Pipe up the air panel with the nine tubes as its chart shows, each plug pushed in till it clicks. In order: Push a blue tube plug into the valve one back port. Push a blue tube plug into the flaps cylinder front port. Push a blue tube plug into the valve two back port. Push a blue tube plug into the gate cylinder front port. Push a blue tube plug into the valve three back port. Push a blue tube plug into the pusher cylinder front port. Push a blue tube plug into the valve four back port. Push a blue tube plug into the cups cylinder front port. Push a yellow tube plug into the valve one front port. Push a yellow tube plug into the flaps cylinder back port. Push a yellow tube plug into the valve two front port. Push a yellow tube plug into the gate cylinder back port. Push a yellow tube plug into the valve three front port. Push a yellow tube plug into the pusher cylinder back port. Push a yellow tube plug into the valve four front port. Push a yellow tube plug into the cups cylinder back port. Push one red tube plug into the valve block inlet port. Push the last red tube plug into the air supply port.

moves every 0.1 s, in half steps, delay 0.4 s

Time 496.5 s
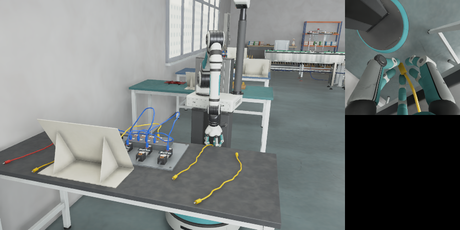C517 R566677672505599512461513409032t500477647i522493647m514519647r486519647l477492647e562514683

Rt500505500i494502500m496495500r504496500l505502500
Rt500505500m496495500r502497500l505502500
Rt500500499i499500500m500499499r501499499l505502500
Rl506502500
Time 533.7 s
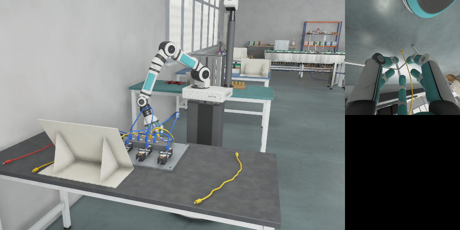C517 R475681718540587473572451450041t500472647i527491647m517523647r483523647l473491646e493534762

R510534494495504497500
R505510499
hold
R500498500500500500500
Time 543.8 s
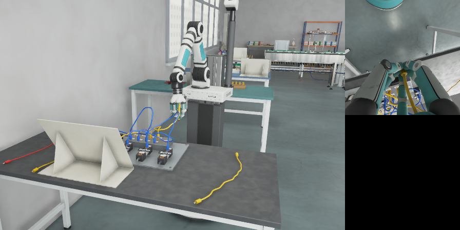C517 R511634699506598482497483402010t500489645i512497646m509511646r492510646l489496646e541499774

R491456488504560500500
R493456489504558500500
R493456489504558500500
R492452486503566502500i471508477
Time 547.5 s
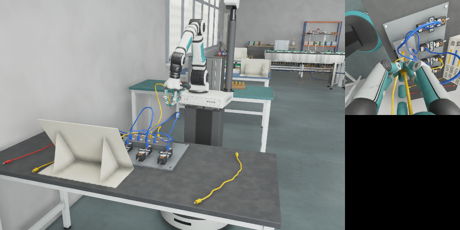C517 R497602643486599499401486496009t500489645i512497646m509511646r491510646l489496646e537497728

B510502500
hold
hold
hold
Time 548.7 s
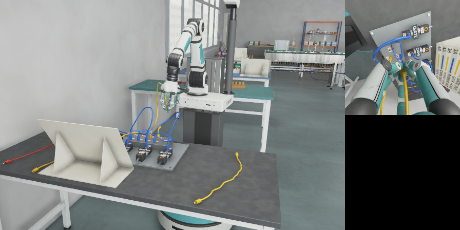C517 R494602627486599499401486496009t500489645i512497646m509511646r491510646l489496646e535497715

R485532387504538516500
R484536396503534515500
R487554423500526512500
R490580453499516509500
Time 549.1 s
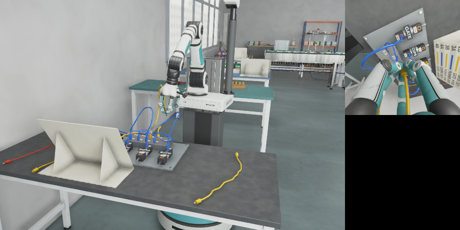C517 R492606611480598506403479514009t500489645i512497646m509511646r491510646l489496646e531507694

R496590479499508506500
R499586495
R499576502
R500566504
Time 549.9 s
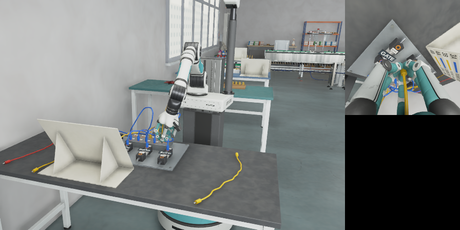C517 R488636589471595515413468537009t500489645i512497646m509511646r491510646l489496646e527533669

hold
hold
hold
hold
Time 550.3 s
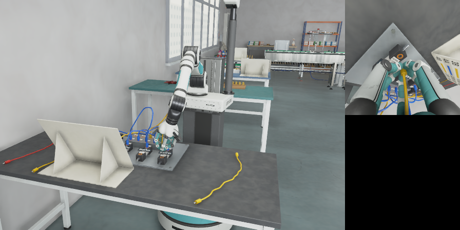C517 R488645589471595515413468537009t500489645i512497646m509511646r491510646l489496646e527536667

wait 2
R497512505494498499500
R496528507488498497500
R496528507490500497500
R497522505
R498520503
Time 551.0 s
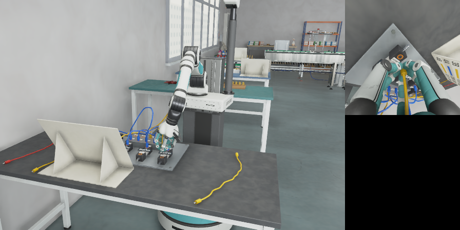C517 R488645588471595514413468537009t500489645i512497646m509511646r491510646l489496646e526535667

R499516502
R498512503
hold
hold
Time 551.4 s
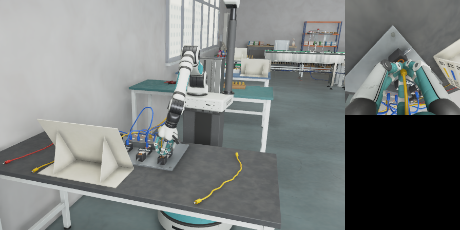C517 R488651589473596509412472538010t500489645i512497646m509511646r491510646l489496646e526536667

R498510503
R498516503
R498520503
R498524503
hold
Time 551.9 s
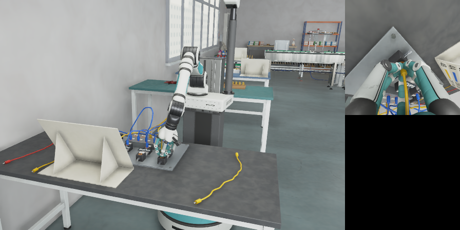C517 R488652589473596509412472538009t500489645i512497646m509511646r491510646l489496646e526537667

hold
hold
R497508505
R497500505
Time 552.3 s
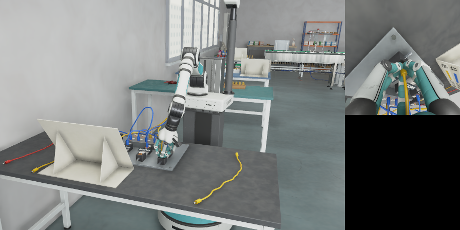C517 R488654589473596508412471538009t500489645i511497646m509511646r491510646l489497646e525538666

R497496505
R498492503
R498492503
R498492503
hold
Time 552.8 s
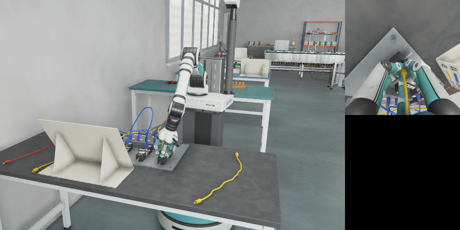C517 R488654589473596509412472538009t500489645i512497646m509511646r491510646l489496646e526537666

R498492503
Rt500517488i476508481m484479482r517479481l525509481
R499494502t500506497i491503495m494492495r506492495l509503495
R499496502t500499500i499500500m500501500r500500501l499500500
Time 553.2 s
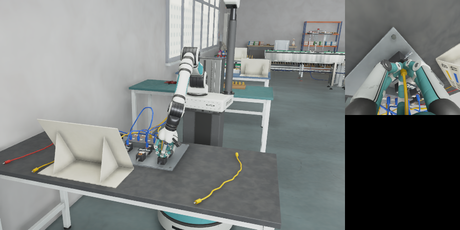C517 R488654589473596509412472538009t500489645i512496646m509511646r491510646l489496646e525537666

Ri501500500r500501500
Rt500500499m500500499r500501499l500500499
Rt500500499i500500499m500500499l500500499
Rt500498499i502500499m501502499r499502499l498500499
R499494502t500493500i507498499m504506500r497506499l493498499
R499488502t500489501i510497500m505509501r495509500l490497500
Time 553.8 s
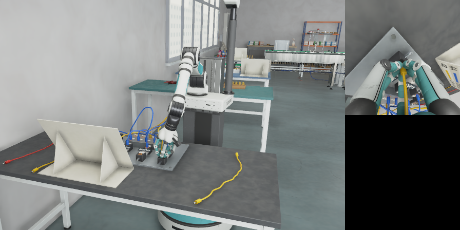C517 R488653589473596509412472538014t500486646i514496647m510512646r490511647l487495647e525537666

R500480504497504498500t500492501i508497501m504506501r496507501
R500474504494512494500m501503501r498504501l495499501
R498470503489526487500
R496474502484540479500
R496480502484554477500
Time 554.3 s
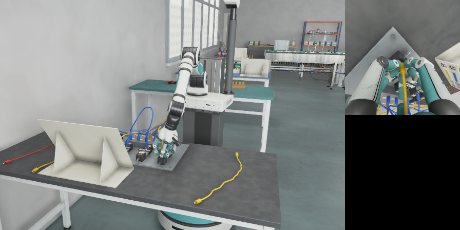C517 R488652589473596509412472538029t500478646i521494646m514518646r486518646l480493646e526535667

R496482502483566474500
R496484502482570476500
R498486503479566481500
R501484498475554483500
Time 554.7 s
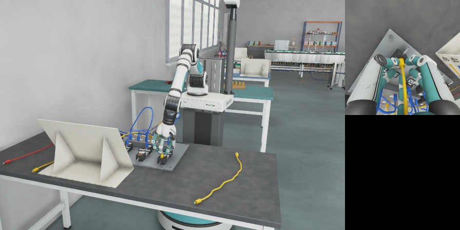C517 R488647589486599505422486561033t500476646i523492647m514520647r486520646l477493647e522532671

R502480492470538485500
R504476486469520486500
R507472481468506488500
R507468476468500491500
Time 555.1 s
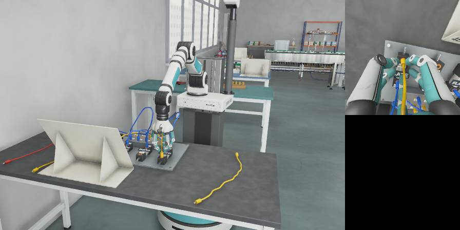C517 R488644588502600492460508592033t500476646i523492647m514520647r486520646l477493647e518527676

R504466477472500493500
R504462481484500495500
R504462486
R504474493
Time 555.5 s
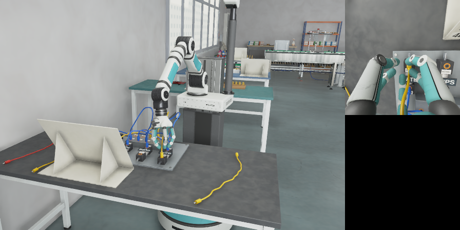C517 R490638583509595469475533591033t500476646i523492647m514520647r486520646l477493647e518521681

hold
hold
hold
hold
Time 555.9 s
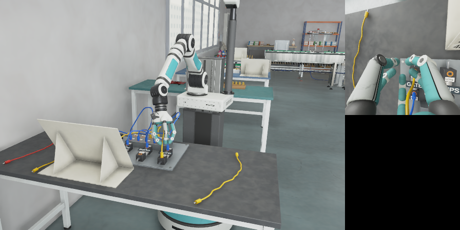C517 R491632579511591460476542588033t500476646i523492647m514520647r485520646l477493647e518519683

R498486503t500498500i502499500m501501500r499501500l498499500
R498472503t500494500i505498500m503504500r497504500l495498500
R499458502t500492500i507498500m505506500r496506500l493497500
R499448502i506498500l494498500
R501438503
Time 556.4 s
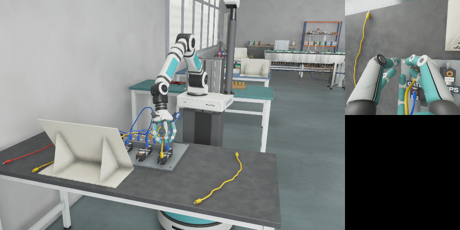C517 R491631579511591460476542588033t500476646i523492647m514520647r485520646l477493647e519519684

R500436504
R498446503r499501500
R499460502
R499478502
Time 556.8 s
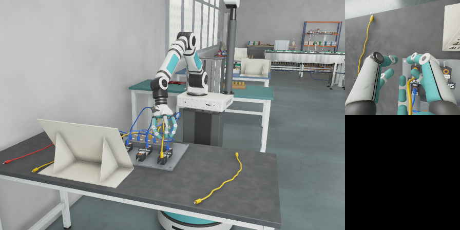C517 R491621579511591460476542588047t500468646i530490647m519525647r482525646l470490647e520515687

hold
hold
hold
hold
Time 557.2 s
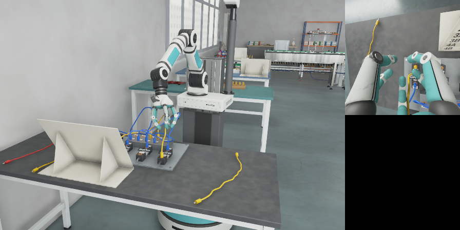C517 R491611579511591460476542588049t500468646i531490647m519526647r481526647l469490647e522513690

hold
R500470500511498504500t500498500i502499500m501502500r499502500l498499500
R501442498525498508500
R501424498536500509500r499501500
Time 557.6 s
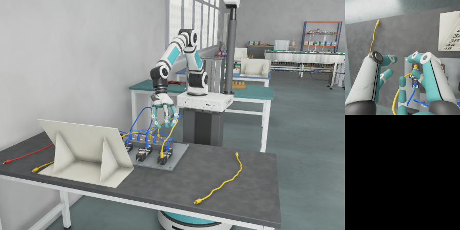C517 R491611579511591460476542588049t500468646i531490647m519526647r481526647l469490647e522513690

R500418500542502511500i501500500l499500500
R500420500533502515500
R501434503519502516500
R500456504507500511500
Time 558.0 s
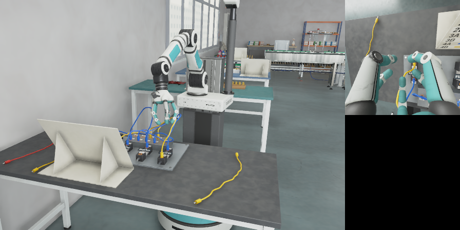C517 R491603579508596472474530592052t500466646i532489647m520527647r480528647l468489647e523515686

hold
hold
hold
hold
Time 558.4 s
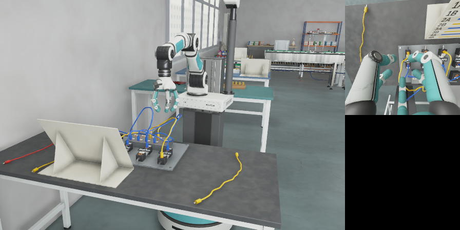C517 R491588579498600491473508596053t500466646i533489647m520528647r480528647l467489647e524519681

hold
B500501500
B499505500
B498512500
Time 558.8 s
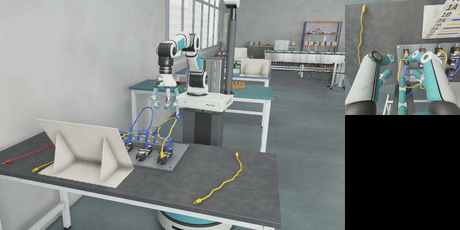C517 R491587579497600492473507596053t500466646i533489647m520528647r480528647l467489647e524519681

B497521500
B497529500
B496535499
B495541499
B493547500
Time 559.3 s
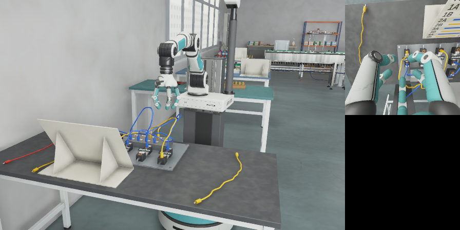C517 R494587578497600492473507596053t500466646i533489647m520528647r480528647l467489647e529519680

B493552500
B493556499
B492559499
B492561500
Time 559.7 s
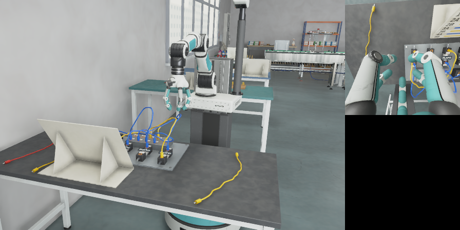C517 R509587573497600492473507596053t500466646i533489647m520528647r480528647l467489647e546519674

B492561500
B492561499
B492561499
B492559500
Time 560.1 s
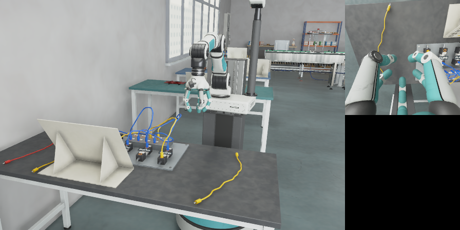C517 R533587565497600492473507596053t500466646i533489647m520528647r480528647l467489647e571519666

B492555500
B493551499
B494546499
B495540500
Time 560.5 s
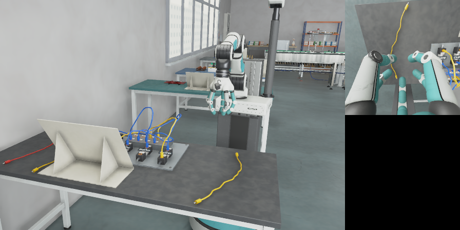C517 R559587556497600492473507596053t500466646i533489647m520528647r480528647l467489647e596519657

B496534500
B496527500
B497520500
B499512500
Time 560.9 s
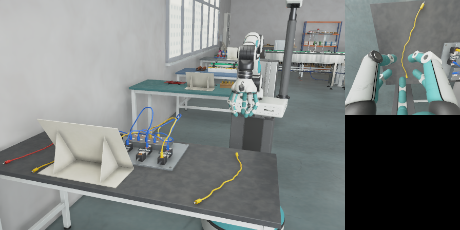C517 R580587549497600492473507596053t500466646i533489647m520528647r480528647l467489647e616519651

hold
hold
hold
R502496504
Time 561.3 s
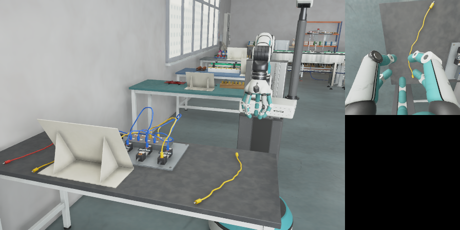C517 R590587546497600492473507596053t500466646i533489647m520528647r480528647l467489647e625519648

hold
hold
hold
R500500504500496500500i499500500m499499500l501500500
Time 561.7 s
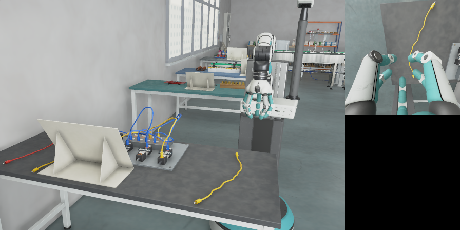C517 R590587546497600492473507596053t500466646i533489647m520528647r480528647l467489647e625519648

R498504511504476500500t500503500i496501500m497496500r502497500l504501500
R498512520508452502500t500507500i493503500m495493500r504494500l507503500
R495520529511426502500t500510500i490503500m494492500r506492500l510503500
R494524534511408502500t500511500i489504500m493491500r507491500l511504500
